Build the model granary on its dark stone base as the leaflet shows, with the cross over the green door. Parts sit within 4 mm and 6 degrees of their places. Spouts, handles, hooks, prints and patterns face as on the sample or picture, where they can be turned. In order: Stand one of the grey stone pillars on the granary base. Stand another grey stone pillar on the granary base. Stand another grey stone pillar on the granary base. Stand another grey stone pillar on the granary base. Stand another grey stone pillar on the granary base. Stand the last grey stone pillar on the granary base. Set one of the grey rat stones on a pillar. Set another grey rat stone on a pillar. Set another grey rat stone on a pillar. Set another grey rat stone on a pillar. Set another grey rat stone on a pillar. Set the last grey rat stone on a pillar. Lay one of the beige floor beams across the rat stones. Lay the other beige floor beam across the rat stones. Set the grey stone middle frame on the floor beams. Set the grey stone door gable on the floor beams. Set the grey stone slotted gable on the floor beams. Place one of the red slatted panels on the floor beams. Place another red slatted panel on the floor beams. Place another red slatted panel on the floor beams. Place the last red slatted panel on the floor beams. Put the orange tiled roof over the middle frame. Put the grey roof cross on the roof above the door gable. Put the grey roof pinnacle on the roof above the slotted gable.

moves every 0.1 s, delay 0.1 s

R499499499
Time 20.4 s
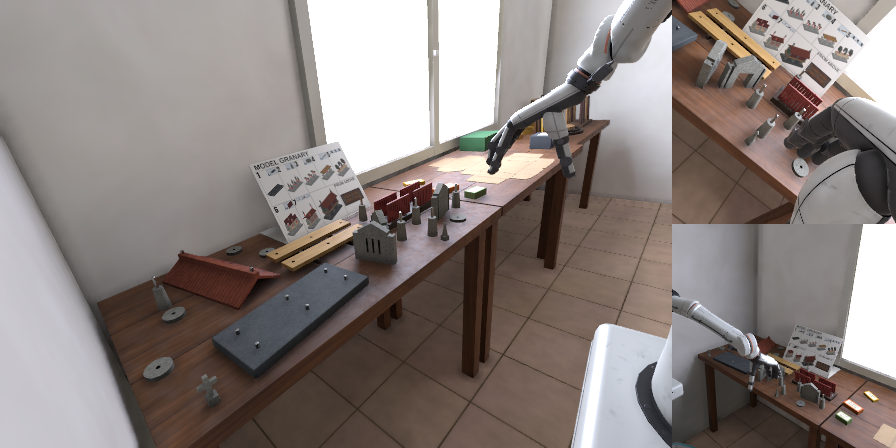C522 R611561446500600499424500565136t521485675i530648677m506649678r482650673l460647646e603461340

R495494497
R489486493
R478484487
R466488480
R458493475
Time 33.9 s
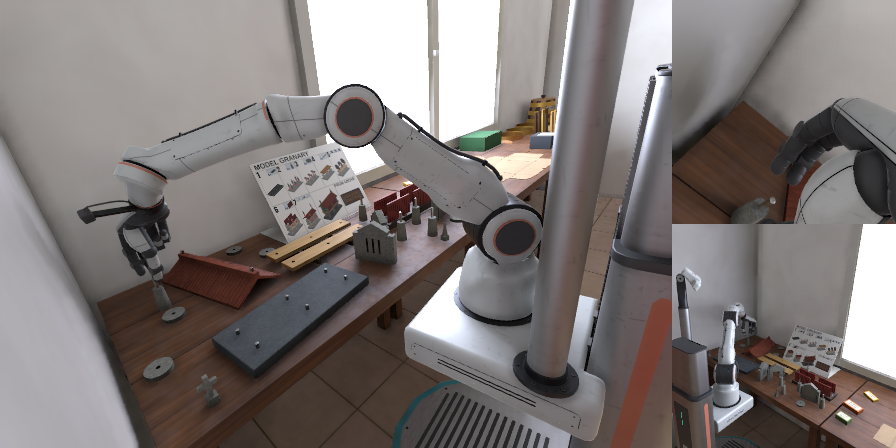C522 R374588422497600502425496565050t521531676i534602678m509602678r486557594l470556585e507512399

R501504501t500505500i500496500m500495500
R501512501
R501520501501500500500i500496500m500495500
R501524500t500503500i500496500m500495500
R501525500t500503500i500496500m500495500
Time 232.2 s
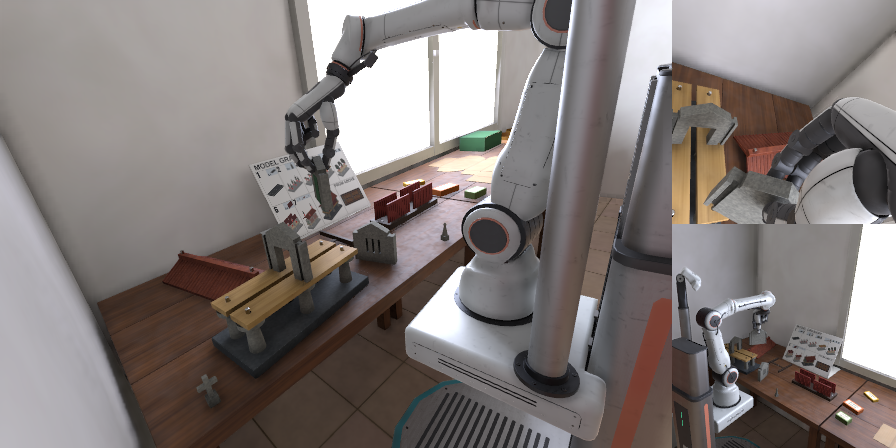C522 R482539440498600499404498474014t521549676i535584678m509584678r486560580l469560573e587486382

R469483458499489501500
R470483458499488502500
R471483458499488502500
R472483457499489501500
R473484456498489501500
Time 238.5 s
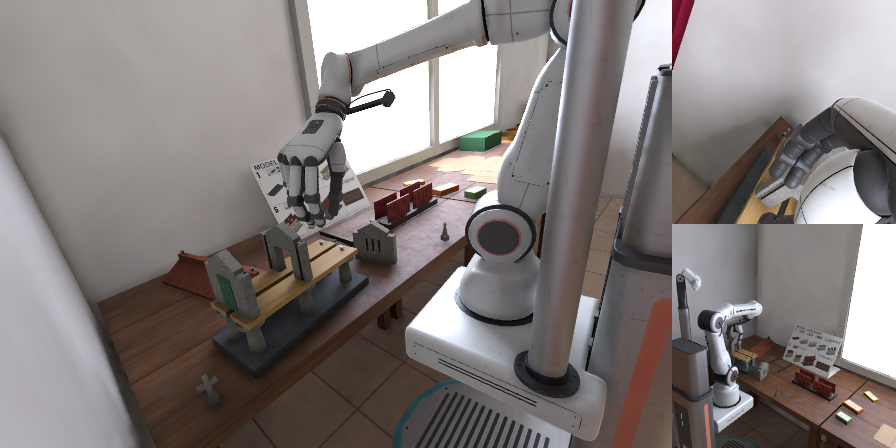C522 R489558406496600497444495417038t521537677i534596678m509596678r486557594l469556584e593486385

R529512542500497497500
R527512544501497498500
R525511546
R523511546501498497500
R520512547501497497500
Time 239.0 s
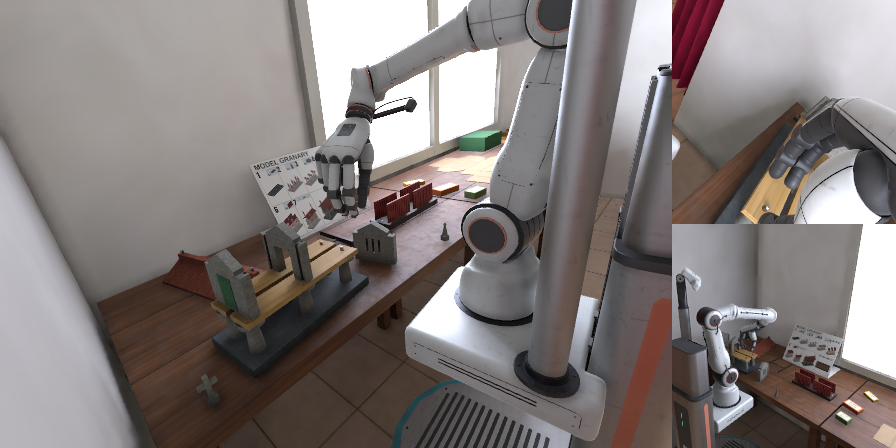C522 R505563428496600496448494415038t521537677i534596678m509596678r486557594l470556585e584485383

R517513547501497498500
R514519542501498498500
R511526534
R507530519
R503527506
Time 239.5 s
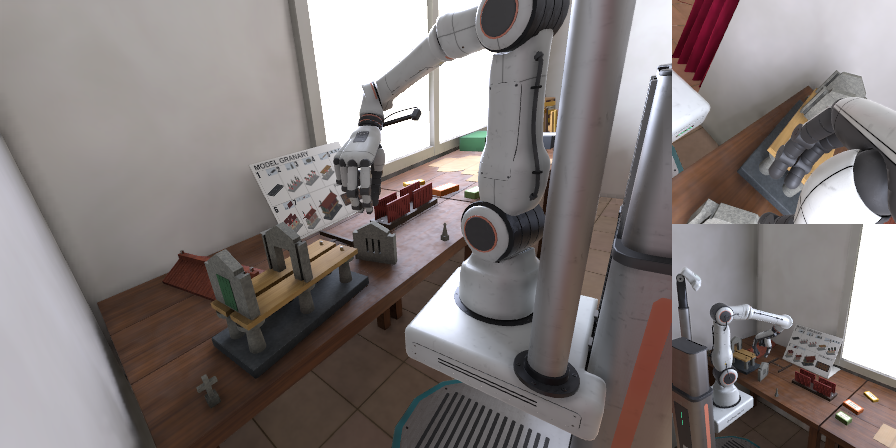C522 R514572451498600495451495413038t521537677i534596678m509596678r486557594l470556585e573483397

R501517500
hold
R500500500
hold
hold
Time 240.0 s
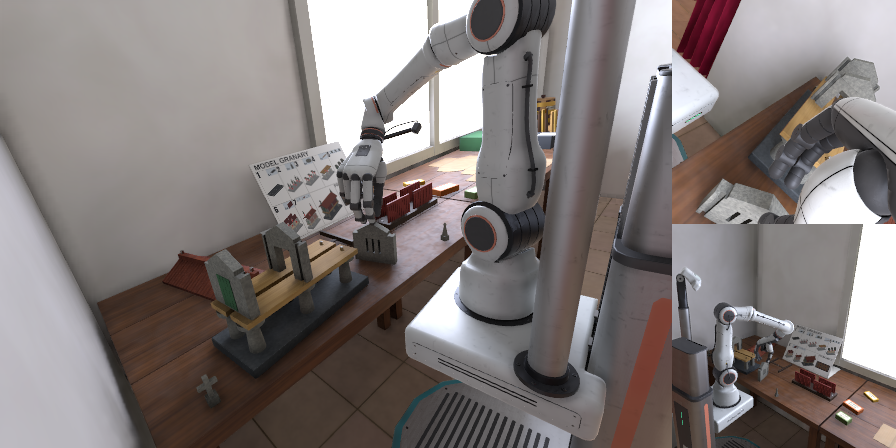C522 R514580453499600496451496413038t521537677i534596678m509596678r486557594l470556585e572483400

hold
hold
R500501499
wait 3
R501507500t500505500i500494500m500496500
R501514500
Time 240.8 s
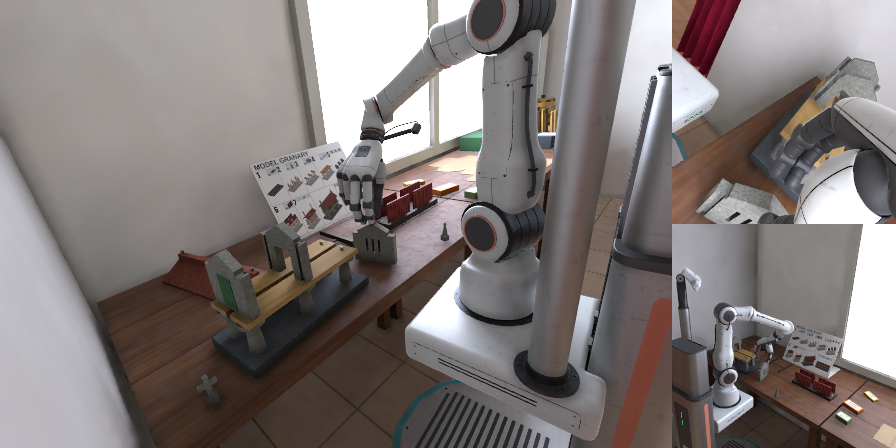C522 R514580452499600497451496413038t521537677i534596678m509596678r486557594l470556585e572483400

R500517500t500505500i500494500m500495500
R500516500t500505500i500494500m500495500
R500514500i500494500m500495500
R501510500t500504500i500494500m500495500
Rt500505500i500494500m500495500
